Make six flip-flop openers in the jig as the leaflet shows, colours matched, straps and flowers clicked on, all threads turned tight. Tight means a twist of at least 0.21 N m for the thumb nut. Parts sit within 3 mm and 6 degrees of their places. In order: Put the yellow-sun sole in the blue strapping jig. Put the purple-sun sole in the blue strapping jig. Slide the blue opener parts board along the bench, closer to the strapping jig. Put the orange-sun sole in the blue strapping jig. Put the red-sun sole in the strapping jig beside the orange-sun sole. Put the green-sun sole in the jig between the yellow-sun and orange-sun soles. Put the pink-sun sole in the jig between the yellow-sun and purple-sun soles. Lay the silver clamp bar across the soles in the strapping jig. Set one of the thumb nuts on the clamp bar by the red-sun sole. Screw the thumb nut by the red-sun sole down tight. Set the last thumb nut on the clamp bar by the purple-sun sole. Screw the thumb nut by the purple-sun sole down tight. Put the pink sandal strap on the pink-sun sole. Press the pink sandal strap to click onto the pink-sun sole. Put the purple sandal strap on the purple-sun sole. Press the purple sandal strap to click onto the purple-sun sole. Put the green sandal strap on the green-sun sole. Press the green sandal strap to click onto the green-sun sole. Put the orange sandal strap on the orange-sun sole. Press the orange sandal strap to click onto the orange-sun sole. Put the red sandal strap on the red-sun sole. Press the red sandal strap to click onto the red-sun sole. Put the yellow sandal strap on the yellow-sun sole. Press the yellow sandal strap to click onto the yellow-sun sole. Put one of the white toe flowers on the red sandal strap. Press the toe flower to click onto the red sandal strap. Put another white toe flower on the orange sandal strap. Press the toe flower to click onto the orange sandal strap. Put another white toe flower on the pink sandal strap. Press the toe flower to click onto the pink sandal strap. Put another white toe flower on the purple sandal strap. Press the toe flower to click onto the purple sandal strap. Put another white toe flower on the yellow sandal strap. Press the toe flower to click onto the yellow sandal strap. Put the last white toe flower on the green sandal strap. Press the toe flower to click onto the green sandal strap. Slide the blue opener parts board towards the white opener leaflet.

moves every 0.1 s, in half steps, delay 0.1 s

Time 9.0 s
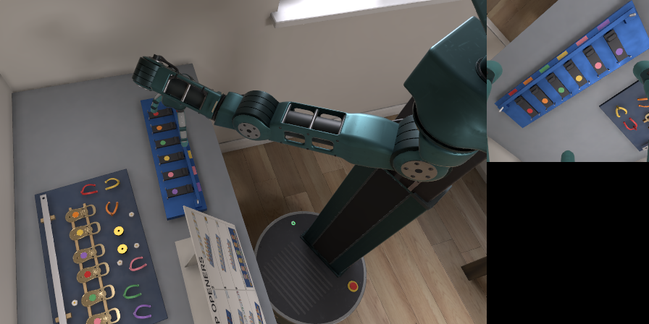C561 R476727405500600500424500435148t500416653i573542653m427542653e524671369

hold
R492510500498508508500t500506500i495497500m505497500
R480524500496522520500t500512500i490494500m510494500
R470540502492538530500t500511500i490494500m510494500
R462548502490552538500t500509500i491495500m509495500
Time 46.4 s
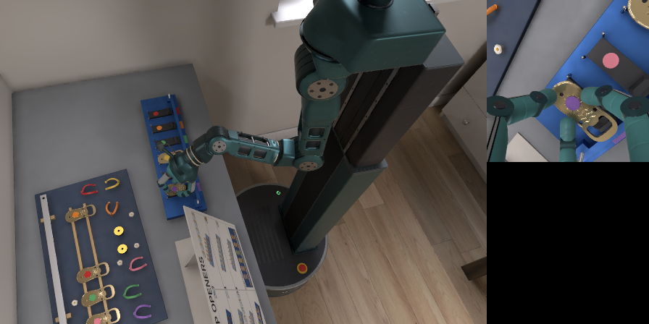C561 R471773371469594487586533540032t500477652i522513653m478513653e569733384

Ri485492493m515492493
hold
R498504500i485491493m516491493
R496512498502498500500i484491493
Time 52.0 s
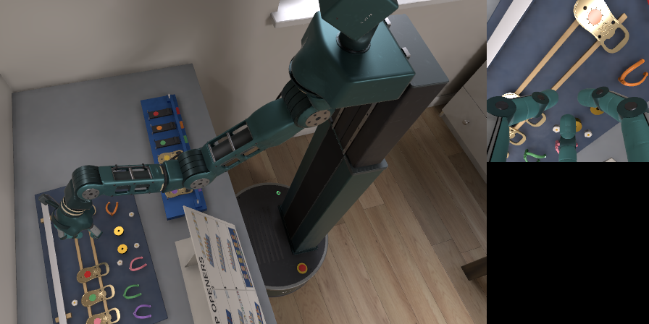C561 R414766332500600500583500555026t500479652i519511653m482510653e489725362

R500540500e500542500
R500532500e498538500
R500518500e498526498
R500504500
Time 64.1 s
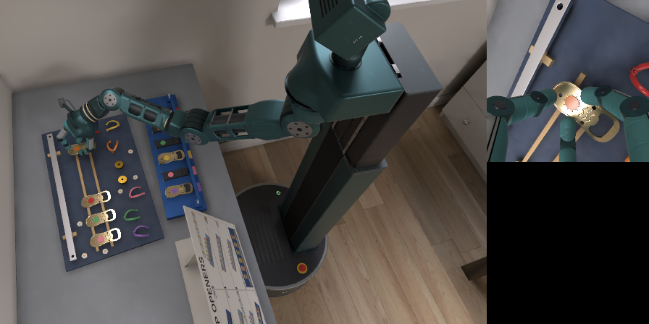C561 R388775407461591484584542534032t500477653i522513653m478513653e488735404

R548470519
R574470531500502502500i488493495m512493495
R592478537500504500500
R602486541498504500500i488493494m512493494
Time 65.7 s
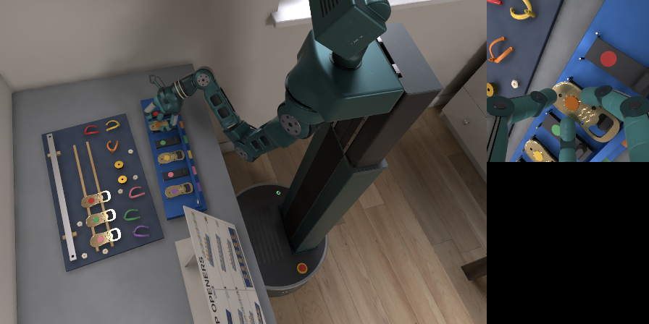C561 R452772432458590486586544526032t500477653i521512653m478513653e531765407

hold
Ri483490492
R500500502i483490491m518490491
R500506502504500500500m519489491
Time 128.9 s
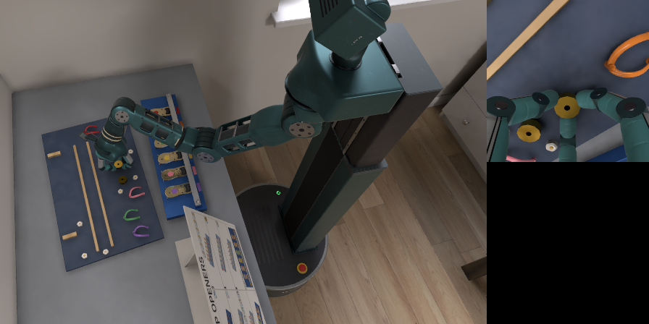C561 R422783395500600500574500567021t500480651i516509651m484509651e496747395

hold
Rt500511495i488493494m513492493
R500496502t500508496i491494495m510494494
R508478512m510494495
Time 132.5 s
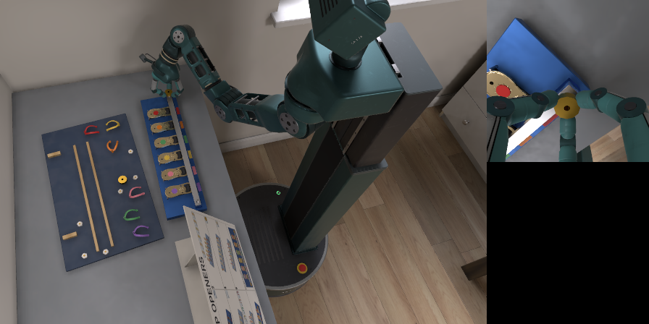C561 R458772466500600500584500554021t500480651i516509651m484509651e512743431

R502506498t500510496i490491494m510492494
R500510500t500511495i488490493m512491493
R500510500t500513494i486489491m514490492
R500508498i485489491m515489491
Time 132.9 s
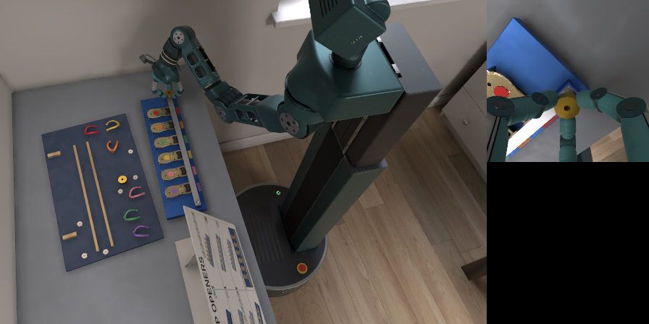C561 R458774466500600500584500554021t500480651i516509651m484509651e513744431

Rt500509496i491492495m509492495
Rt500510496i490491494m511491494
Rt500512495i487490493m513490493
Rt500513494i485488491m515489491
R500504498500502500500i485488491m514489491
R500504498500516500500i485488491m514489491
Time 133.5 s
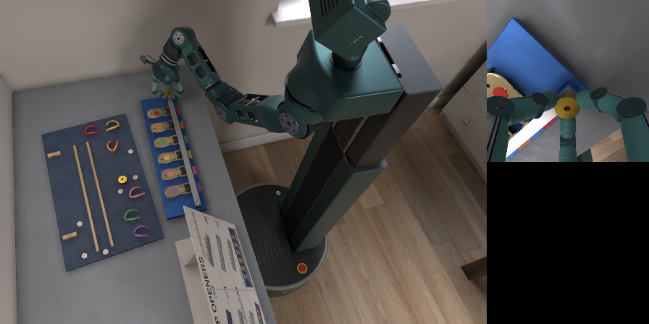C561 R457774466500600500584500554021t500480651i516509651m484509651e513744431

R500502498500532500500i486488491m514489491
R500502498498540500500i486488491m514489491
R500504498498542500500i486488491m514489491
R500504498500542500500i486488491m514489491
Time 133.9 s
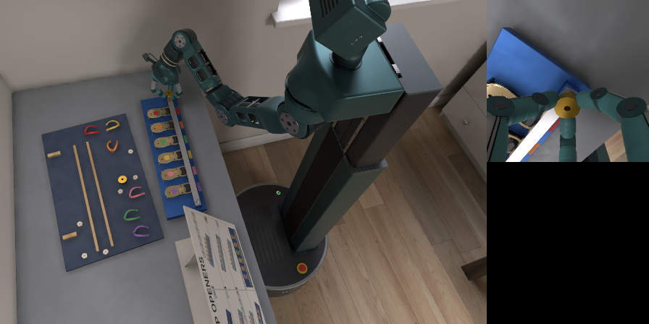C561 R457774466500600500593500537021t500480651i516509651m484509651e514746429

R500502498500538500500t500510496i489491494m511492494
R500504498500524500500t500503499i496497498m504497498
R500504498500510498500t500499500i501500500m499500500
Rt500499500m499501500
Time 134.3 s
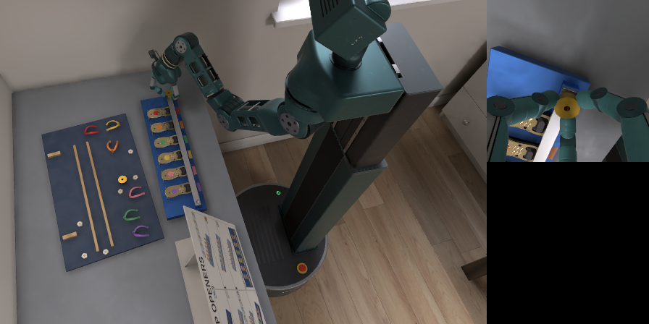C561 R457774466499600500599501513021t500480651i516509651m484509651e515749426

Rt500498500i501501500m498501500
Rt500498500i501501500m498501500
R500500500t500497500i503502500m497502500
hold
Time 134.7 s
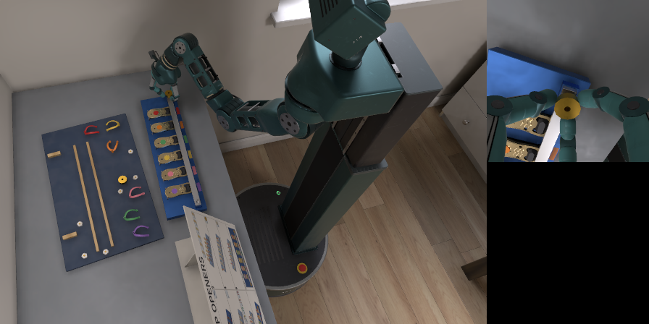C561 R458775466500600500599500512026t500477651i519511651m482510651e515749426

Rt500499500m497502500
Rt500498501i503502501m496502501
Rt500498501
Rt500497501i503502501m497502501
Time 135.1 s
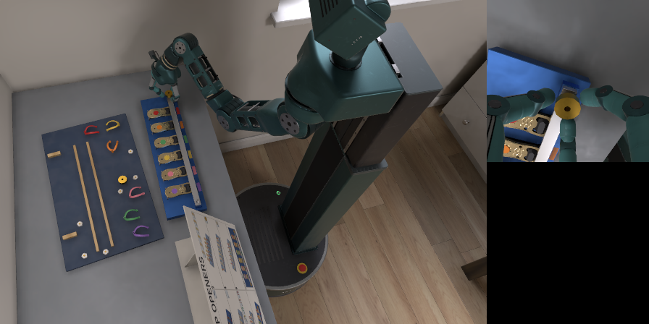C561 R458775466500600500599500512033t500475651i521512651m479512651e515749426

R500498500
R498496500500494500500
R500494498500488500500
R508496476
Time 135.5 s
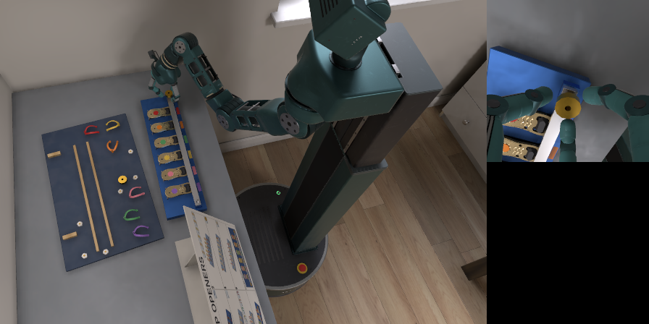C561 R457774466500600500599500515039t500472652i524514652m476514652e515748426

R517498452500496500500
R509500444
R493500452
R470500468
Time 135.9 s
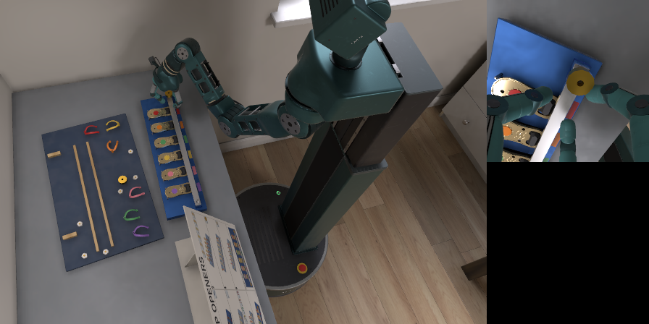C561 R459774457500600500598500518041t500472652i527515653m476514652e516752422

R454500487i498499500
R448500511
R458504533
R481504546
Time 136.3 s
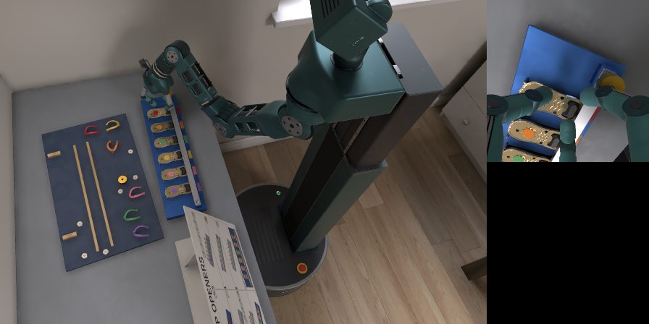C561 R451773455501600500598499518036t500472652i521512651m476514652e512750421

R507502546i504502502
R532500530i505503502
R548500513i505503502
R556502489i505503501
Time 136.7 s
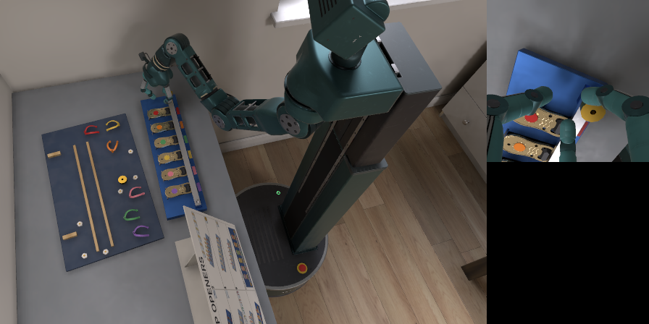C561 R452774463500600501598500519040t500472652i525514653m476514652e511747426

R546502467
R521500456i497498499
R493500456i496498499
R468502470i496498499
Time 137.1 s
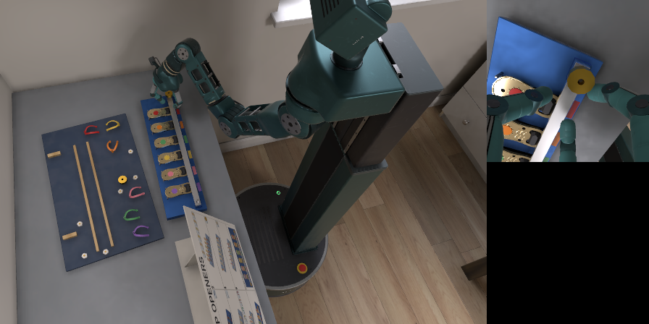C561 R459774457500600500598500518042t500472652i528516654m476514652e516752422

R454502489
R452500513i498499499
R458502534
R481504546
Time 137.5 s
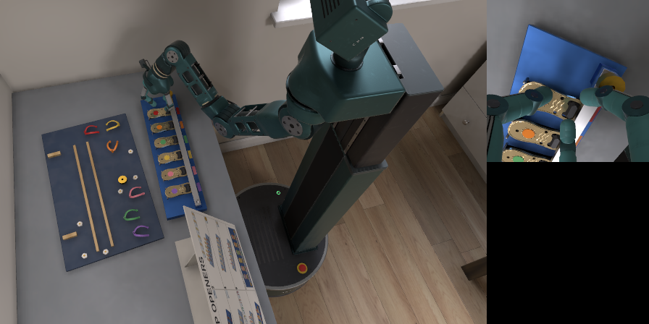C561 R451773455501600500598499518036t500472652i520512651m476514652e512750421

R507502546i505503502
R532500530
R548498513
R554502489i504502501
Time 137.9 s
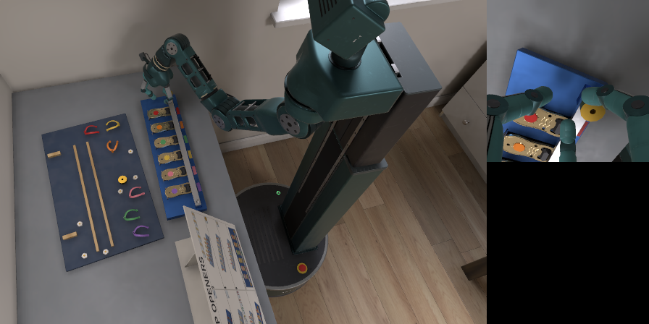C561 R452774463500600501598500518040t500472652i525514653m476514652e511747425

R546502467
R521500456i496498499
R493500456i495497499
R468502470
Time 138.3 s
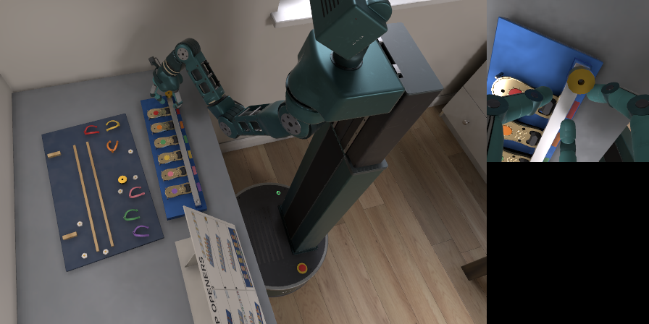C561 R459774457500600500598500518042t500472652i527516653m476514652e516752422

R454500489i497498499
R452500513
R460504534
R481504544i504502502
